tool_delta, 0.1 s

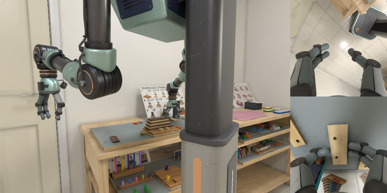R 201 300 1260, 0 100 0, -88 0 -47, 44, tips 0 -31 129, 12 30 131, -12 30 130. L -368 135 653, 0 100 -1, 92 0 -39, 48, tips 0 33 146, 12 -32 146, -12 -32 146. Base. Camera 326, 0 10 99, 100 2 0

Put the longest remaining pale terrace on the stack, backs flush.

R500500506500500500501t500500500i500500500m500500500 L500500500500500500501t500500499i500500500m500500500 B500500500
